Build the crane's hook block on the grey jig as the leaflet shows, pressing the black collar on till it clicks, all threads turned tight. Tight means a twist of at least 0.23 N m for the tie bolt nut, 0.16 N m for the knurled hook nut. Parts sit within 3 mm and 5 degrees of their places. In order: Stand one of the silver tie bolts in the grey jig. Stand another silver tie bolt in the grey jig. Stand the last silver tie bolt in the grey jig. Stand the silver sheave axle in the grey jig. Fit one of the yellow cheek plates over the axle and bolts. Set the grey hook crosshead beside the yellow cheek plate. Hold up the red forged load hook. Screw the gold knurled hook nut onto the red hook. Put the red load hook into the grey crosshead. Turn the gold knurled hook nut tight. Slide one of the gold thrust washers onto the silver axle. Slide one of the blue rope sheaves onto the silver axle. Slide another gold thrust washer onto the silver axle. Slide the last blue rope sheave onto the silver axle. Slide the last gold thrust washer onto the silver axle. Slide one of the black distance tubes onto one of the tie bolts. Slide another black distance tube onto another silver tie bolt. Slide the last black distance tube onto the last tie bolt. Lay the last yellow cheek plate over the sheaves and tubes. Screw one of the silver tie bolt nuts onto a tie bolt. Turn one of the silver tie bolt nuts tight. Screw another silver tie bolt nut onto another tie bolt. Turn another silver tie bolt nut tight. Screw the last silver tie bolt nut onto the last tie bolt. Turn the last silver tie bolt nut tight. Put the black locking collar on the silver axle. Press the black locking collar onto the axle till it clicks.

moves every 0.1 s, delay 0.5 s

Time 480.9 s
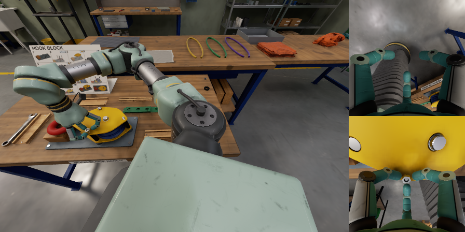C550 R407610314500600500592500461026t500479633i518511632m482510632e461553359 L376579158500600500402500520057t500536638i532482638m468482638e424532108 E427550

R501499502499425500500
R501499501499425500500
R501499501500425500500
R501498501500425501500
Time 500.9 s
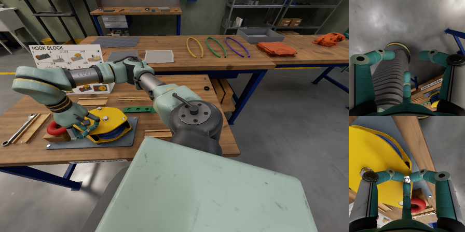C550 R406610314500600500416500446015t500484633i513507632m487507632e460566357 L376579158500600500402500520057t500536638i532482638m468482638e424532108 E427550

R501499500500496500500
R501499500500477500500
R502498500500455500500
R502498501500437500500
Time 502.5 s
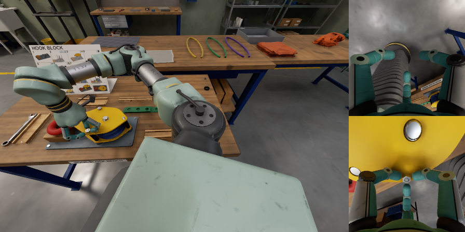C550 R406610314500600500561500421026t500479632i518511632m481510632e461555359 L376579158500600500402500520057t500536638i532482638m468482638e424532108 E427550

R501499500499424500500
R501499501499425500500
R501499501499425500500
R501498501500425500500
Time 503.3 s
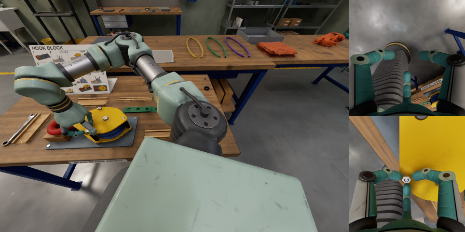C550 R407610314500600500576500565026t500479633i518511632m481510632e461546358 L376579158500600500402500520057t500536638i532482638m468482638e424532108 E427550

R500499500499425500500
R501499500499425500500
R500499500500429500500
R501498500500447500500
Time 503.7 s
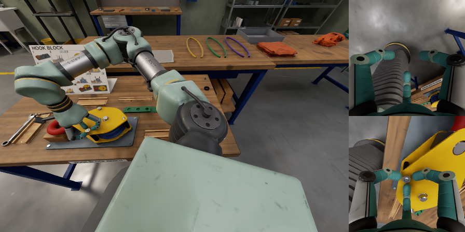C550 R406610315500600500505500600026t500479633i518511632m481510632e461542358 L376579158500600500402500520057t500536638i532482638m468482638e424532108 E427550

R501499500500469500500
hold
hold
hold
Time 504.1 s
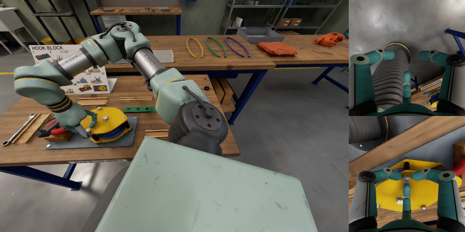C550 R406611314500600500431500572026t500479633i518511632m481510632e461539357 L376579158500600500402500520057t500536638i532482638m468482638e424532108 E427550

hold
R501498500500495500500
R501498500500490500500t500505500i497498500m503498500
R501499500500490500500t500506500m504498500
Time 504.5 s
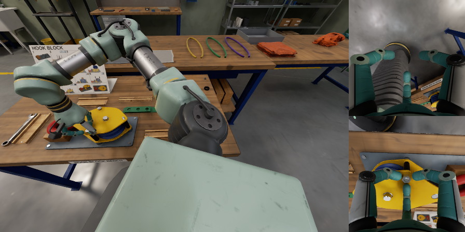C550 R406610314500600500410500543026t500479632i518511632m481510632e461537357 L376579158500600500402500520057t500536638i532482638m468482638e424532108 E427550

Ri496498500m504498500
Rt500504500i496498500m504498500
Rt500498500i496498500m504498500
R501499501i496498500m504498500
Rt500500499i501500500m501500500
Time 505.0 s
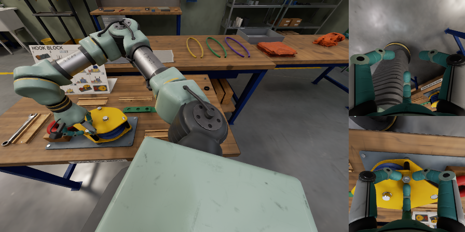C550 R406610314500600500408500539025t500480633i518510632m482510632e461537356 L376579158500600500402500520057t500536638i532482638m468482638e424532108 E427550

Rt500505498i496498497m504498497
Rt500509496i492495494m508495493
Rt500510494i488493491m512493490
R502499500500504500500i489494492m511494492
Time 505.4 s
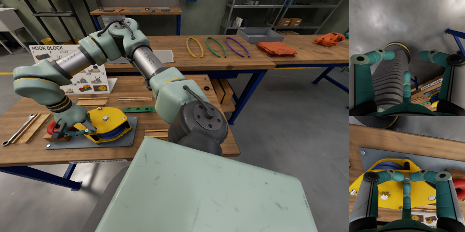C550 R406610314501600500406500534015t500485633i513508632m487508633e461537356 L376579158500600500402500520057t500536638i532482638m468482638e424532108 E427550

R501499500500523500500
R501499500500545500500
R501499501500564501500
R502499501500573501500
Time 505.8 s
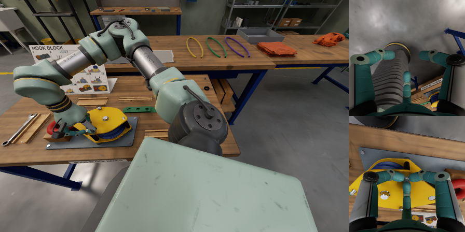C550 R406610314501600500406500534012t500485632i512507631m488507631e461537356 L376579158500600500402500520057t500536638i532482638m468482638e424532108 E427550

R502499501500576501500
R502499501500576500500
R501499501500576500500
R502499500500577500500
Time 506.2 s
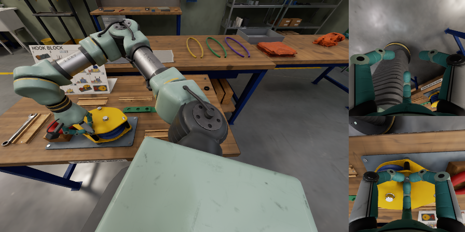C550 R406610314501600500418501557012t500486632i512507631m489507631e461537357 L376579158500600500402500520057t500536638i532482638m468482638e424532108 E427550

R501499500500577500500
R502499500500577500500
R501499500500577500500
R502499500500577500500
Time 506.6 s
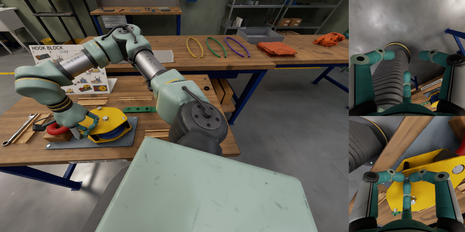C550 R406610315500600500485500599012t500486632i512507631m489507631e461541358 L376579158500600500402500520057t500536638i532482638m468482638e424532108 E427550

R501499500500577500500
R502498500500577500500
R501498500500577500500
R501498500500577500500
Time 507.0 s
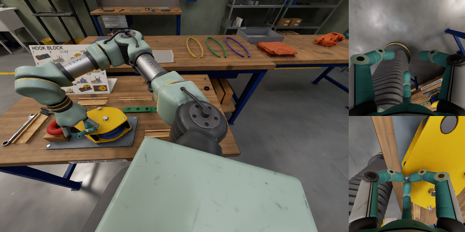C550 R407610314500600500562500578012t500486632i512507631m489507631e461544358 L376579158500600500402500520057t500536638i532482638m468482638e424532108 E427550

R501499500500577500500
R501499500500577500500
R501499500500577500500
R501499500500576500500
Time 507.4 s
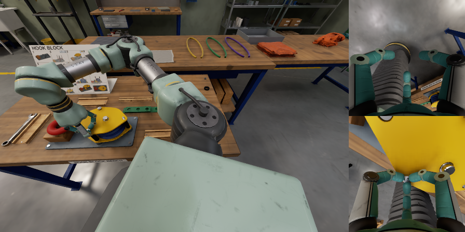C550 R407610314500600500600500507012t500486632i512507631m489507632e461549359 L376579158500600500402500520057t500536638i532482638m468482638e424532108 E427550

R501499500500576500500i489494492m511495492
R501498500500576500500
R501498500500577500500
R501498500500577500500
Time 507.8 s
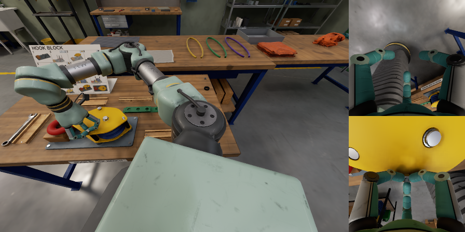C550 R407610314500600500572500431012t500486632i512507631m488507632e461553359 L376579158500600500402500520057t500536638i532482638m468482638e424532108 E427550

R501499500500577500500
R501499500500573500500t500506496i491495494m508496495
R501499500500554500500t500502498i497498498m503498498
Rt500499500i501500500m499500500
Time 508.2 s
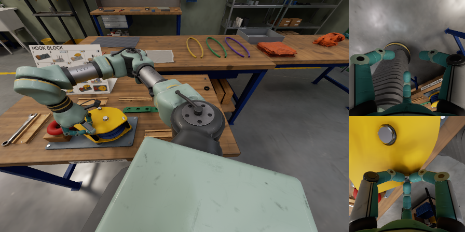C550 R407610314500600500499500400012t500486632i512507632m489507632e461558359 L376579158500600500402500520057t500536638i532482638m468482638e424532108 E427550

R501499501500513500500t500498500i502501500m498501500
Rt500496500i503502500m497502500
Rt500495500i504503500m496503500
Rt500496500i504502500m495502500
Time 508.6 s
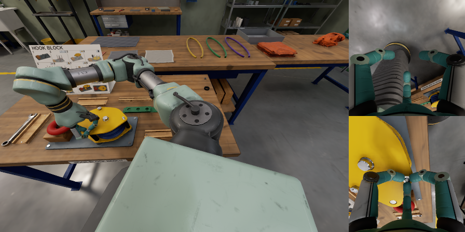C550 R406610314500600500426500432012t500486632i512507632m489507632e460564358 L376579158500600500402500520057t500536638i532482638m468482638e424532108 E427550

Rt500497501i503502501
Ri502501501m498501501
hold
R501498500500496500500
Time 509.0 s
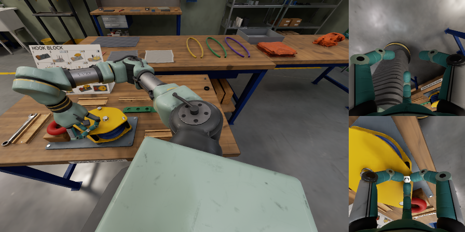C550 R406610314500600500415500447017t500483632i514509632m486509632e460565358 L376579158500600500402500520057t500536638i532482638m468482638e424532108 E427550

R501498500500480500500i501500500m499500500
R501499500500461500500
R502499500500445500500
R502499500500437500500
R502498500500435500500
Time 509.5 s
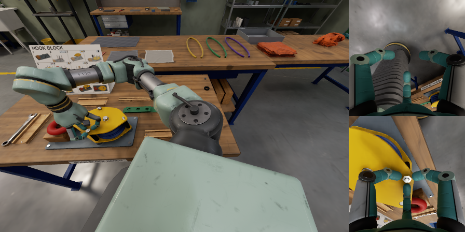C550 R406610314500600500415500447025t500479633i517511632m482511632e460565358 L376579158500600500402500520057t500536638i532482638m468482638e424532108 E427550

R501499500500434500500
R501499500499434500500
R501499500499434500500
R502499500500434500500
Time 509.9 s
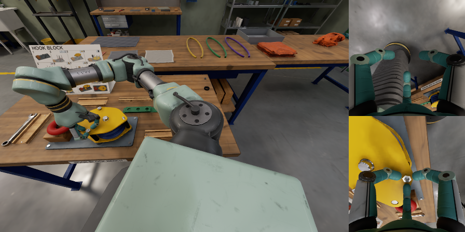C550 R406611314500600500436500423026t500479633i518511633m482511633e460563358 L376579158500600500402500520057t500536638i532482638m468482638e424532108 E427550

R502499500500434500500
R502499500500434500500
R502499501500437500500
R501498501500453500500
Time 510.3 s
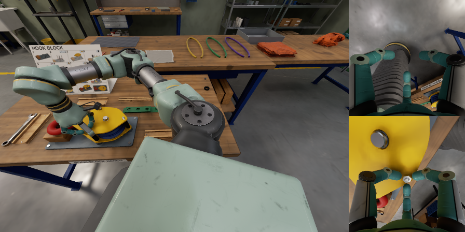C550 R406610314500600500501500400026t500479633i518511633m482511633e460558359 L376579158500600500402500520057t500536638i532482638m468482638e424532108 E427550

hold
hold
hold
hold
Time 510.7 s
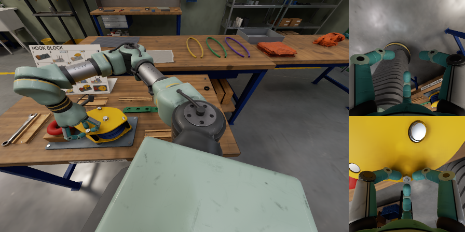C550 R407611314500600500566500425026t500479633i518511633m482511633e461554359 L376579158500600500402500520057t500536638i532482638m468482638e424532108 E427550

hold
R502499500500499500500t500505500i496498500m504498500
R502499500500502500500
R502499500500517500500t500505500i496497500m504498500
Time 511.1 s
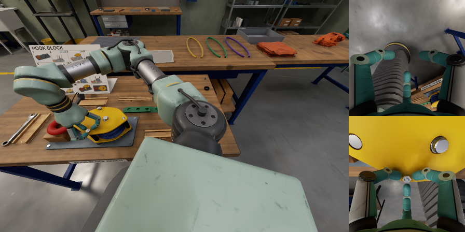C550 R407610314500600500591500458026t500479633i518511633m482511633e461551359 L376579158500600500402500520057t500536638i532482638m468482638e424532108 E427550

R502499500500535501500t500504500i496497500m504497500
R501499500500550501500t500504500i496497500m504497500
R501499500500558500500t500499500i496498500m504497500
R502499500500561500500t500500499i499500499m501500499
R501500500500558500500t500504497i495498496m505498496e497517498 Le498499502
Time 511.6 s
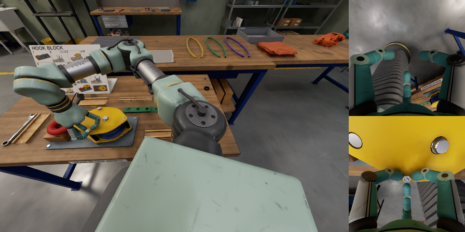C550 R407610314501600500591500458020t500483633i516509633m484509633e461551359 L376579158500600500402500520057t500536638i532482638m468482638e424532108 E427550

R501500500500543500500
Rm504496497
Ri494498497m505495496
R501500500500503500500t500505497i493497496m505494495
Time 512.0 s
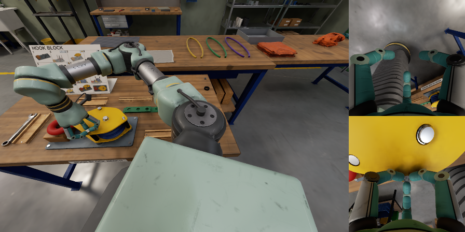C550 R407610314500600500565500424013t500485633i513507633m487507633e461554359 L376579158500600500402500520057t500536638i532482638m468482638e424532108 E427550

Rt500506497m506493495
Ri492497495m507493494
hold
R501500500500505500500t500507496i490496494m508492493
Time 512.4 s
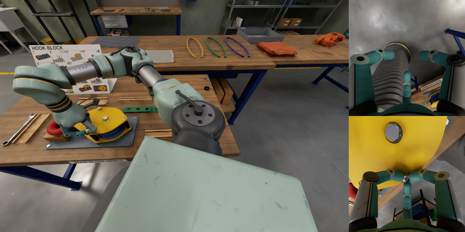C550 R407610314500600500518500402014t500485632i513507632m488509633e461558359 L376579158500600500402500520057t500536638i532482638m468482638e424532108 E427550

R501500500500514500500
R501500500500518500500t500508495i489495493m509491492
Rt500509495m510490491
Ri488494492m511490491
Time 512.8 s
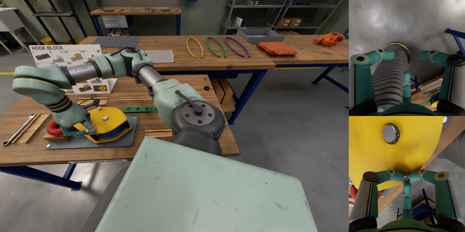C550 R406610314500600500515500401014t500485632i513507632m488509633e460558359 L376579158500600500402500520057t500536638i532482638m468482638e424532108 E427550

Rt500510494i487494491m511489490
hold
Rt500511494i486493490m513488489
R501500501500502500500t500511493i485493489m513488488
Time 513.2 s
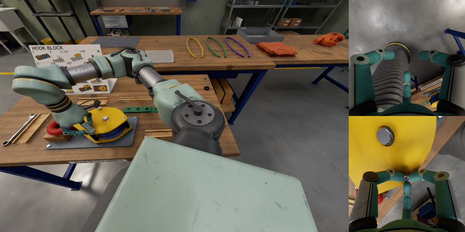C550 R407610314500600500502500400014t500485632i513506632m488508633e460558359 L376579158500600500402500520057t500536638i532482638m468482638e424532108 E427550

R501500501500510500500
R501500501500518500500t500512492i484492488m514487486
R501500500500517500500
Rt500513492i482492487m515486485
Rt500514491i482492486m516486484
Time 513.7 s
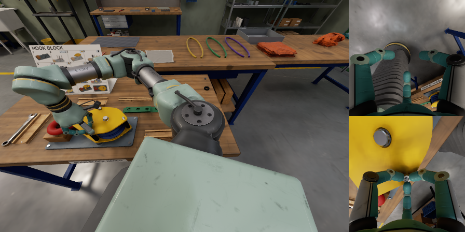C550 R406610314500600500499500400014t500485633i513506633m488508633e460559359 L376579158500600500402500520057t500536638i532482638m468482638e424532108 E427550

Ri481491485m516485483
hold
Rt500515490i480491484m518484482
Rt500508495i489495493m510491492
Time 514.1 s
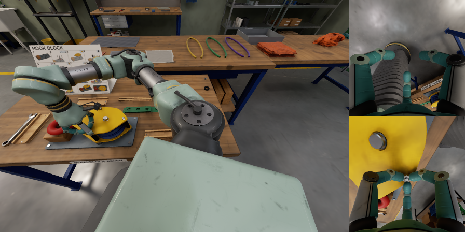C550 R406610314501600500485500401014t500485633i513506633m488508633e460560359 L376579158500600501402500520057t500536638i532482638m468482638e424532108 E427550

Rt500501500i499500500m501500500
Rt500498500i501501500m499501500
Rt500497500i503502500m497502500
Rt500495500i504502500m496502500
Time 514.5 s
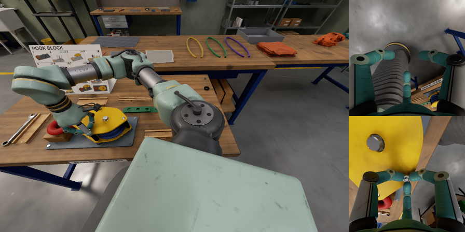C550 R406610314501600500481501402014t500485633i513506633m488508633e460560358 L376579158500600500402500520057t500536638i532482638m468482638e424532108 E427550

R501500501t500496500i505503500m495502500
hold
Ri502502500
Rm499500500
hold
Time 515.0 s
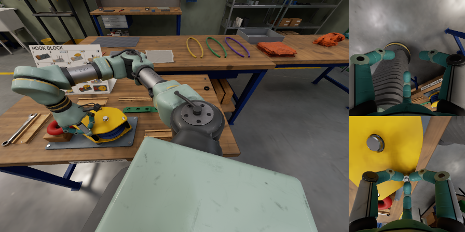C550 R407610314501600500481500402016t500483633i514507633m487509633e460560358 L376579158500600500402500520057t500536638i532482638m468482638e424532108 E427550

R501499500500488501500
R501499500500467500500
R502498500499445500500
R502498500499432500500
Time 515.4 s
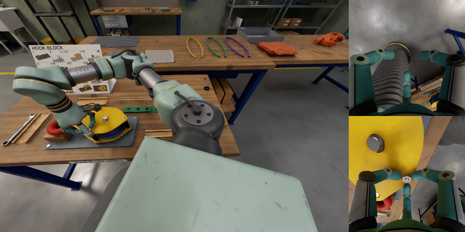C550 R407610314501600500481500402026t500479633i518510633m482511633e460560358 L376579158500600500402500520057t500536638i532482638m468482638e424532108 E427550

R502499501499427500500
R502499501500425501500
R502499501500437501500
R502499500500458500500
hold
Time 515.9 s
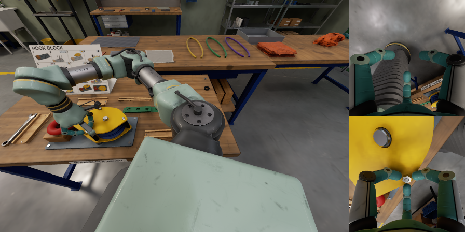C550 R407610314500600500507500400026t500479633i518510633m482511633e460558358 L376579158500600500402500520057t500536638i532482638m468482638e424532108 E427550

hold
hold
hold
R501498501500484501500
